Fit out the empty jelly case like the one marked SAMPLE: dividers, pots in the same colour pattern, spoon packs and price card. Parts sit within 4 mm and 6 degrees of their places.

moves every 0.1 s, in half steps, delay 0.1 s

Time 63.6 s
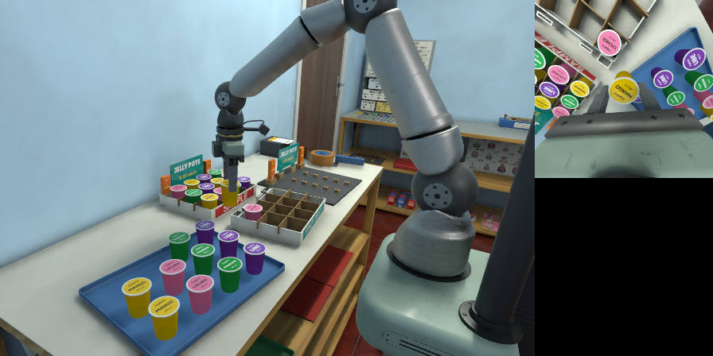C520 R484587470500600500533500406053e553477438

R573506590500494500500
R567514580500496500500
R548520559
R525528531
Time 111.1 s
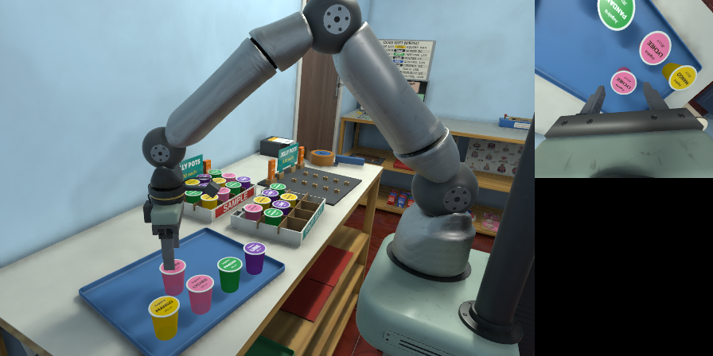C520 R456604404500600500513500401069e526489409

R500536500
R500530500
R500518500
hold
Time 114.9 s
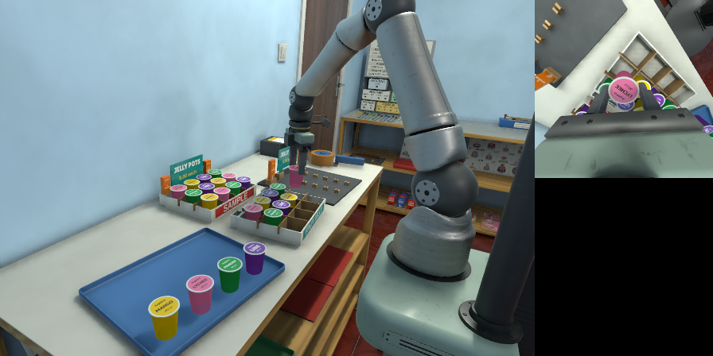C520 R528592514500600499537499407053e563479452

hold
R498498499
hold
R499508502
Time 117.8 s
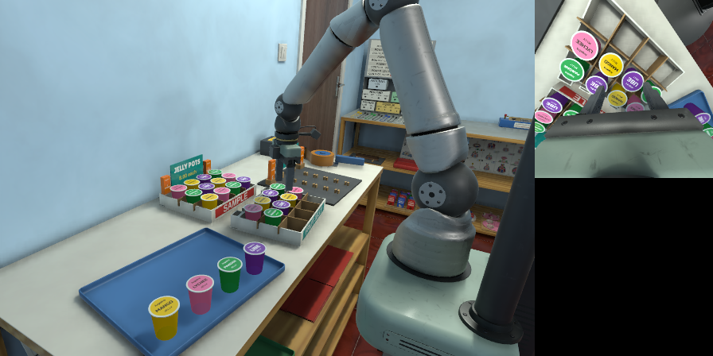C520 R513594484500600500532500405069e560474437

R445500388500506500500
R444500387500506500500
R444500386500506500500
R445500388500506500500
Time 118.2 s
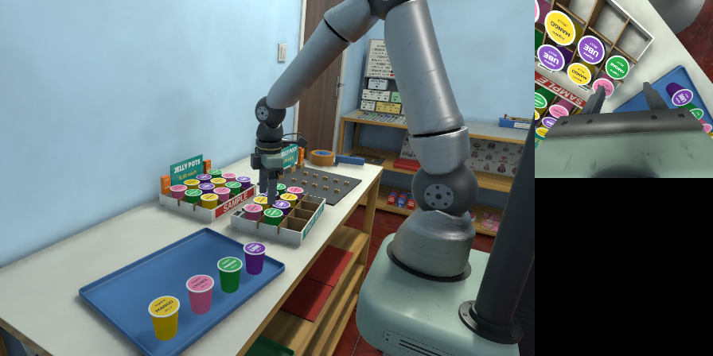C520 R501594459500600500528500404069e558472428

R445500388498506499500e478500459
R444500387498506499500
R444500387499506502500
R444498387499506502500
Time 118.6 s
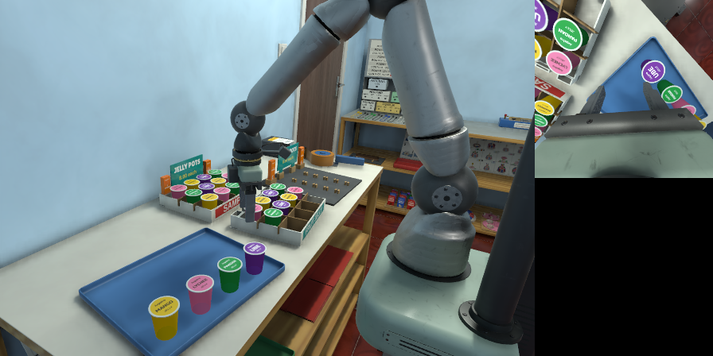C520 R489594434500600500523500403069e552473419

R444500387500506500500
R444502386500506500500
R445500388499506502500
R445500388497506501500
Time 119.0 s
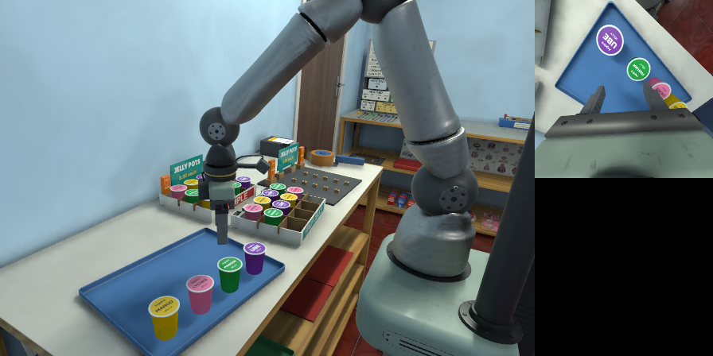C520 R477594409500600500518500402069e545476411

R444500387498506499500
R444502387500506500500
R448506392
R451512403499502502500
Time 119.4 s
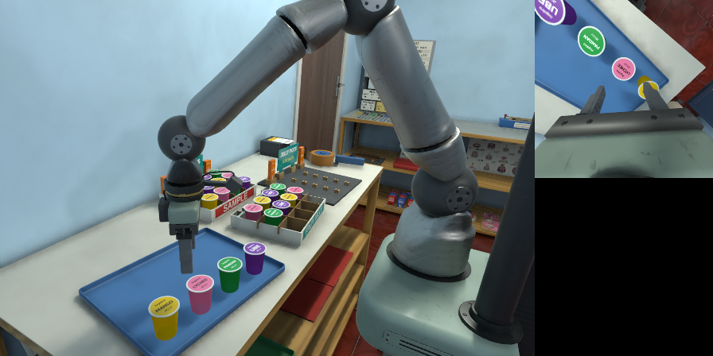C520 R465595385500600500514500401069e535482401

R464520427499502502500
R482530461
R493526487
R497512496
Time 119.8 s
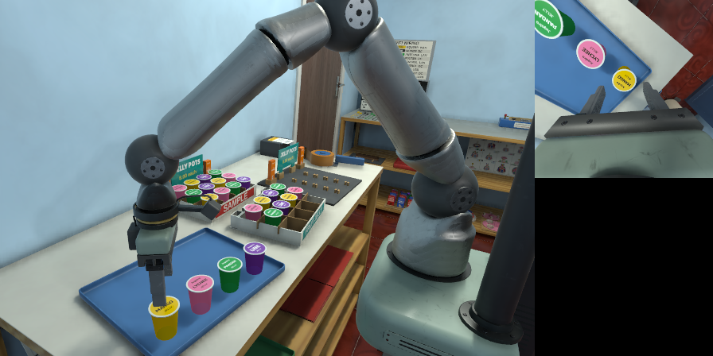C520 R460600374500600500513500401069e529487396

hold
hold
hold
R501514503
R501530503
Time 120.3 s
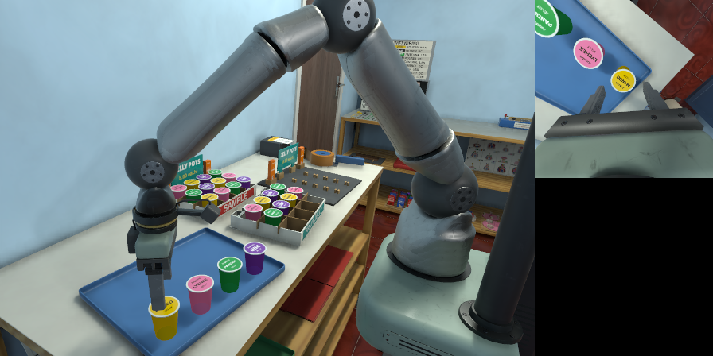C520 R460600374500600500513500401069e529488396

R499538502
R500536500
R500532500
R500524500
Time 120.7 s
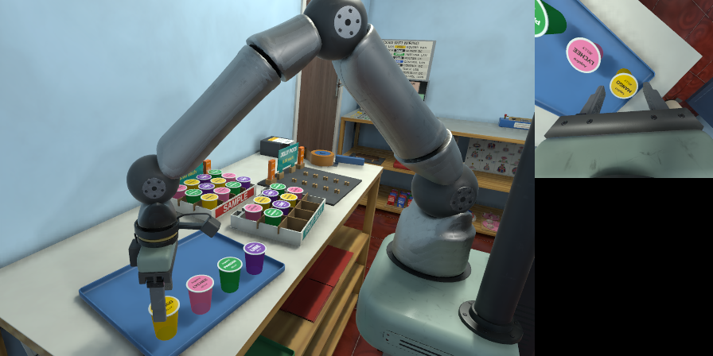C520 R460608374500600500513500401069e525491395

R500512500
R500504500
hold
hold
R500500500500500500471
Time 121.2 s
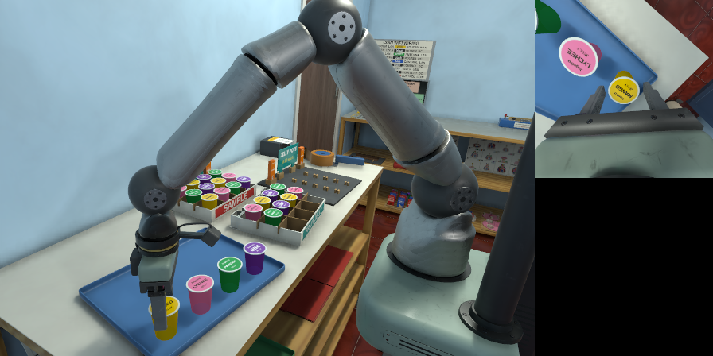C520 R460611374500600500513500401069e524492395

hold
hold
hold
R500490500
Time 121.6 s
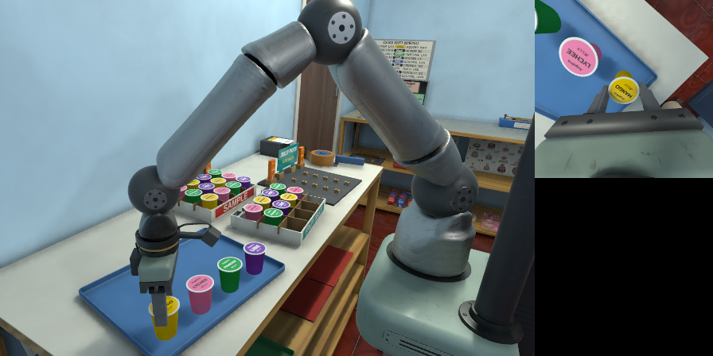C520 R460611374500600500513500401053e524492395

R500474500
R502450501
R504426505
R516414522
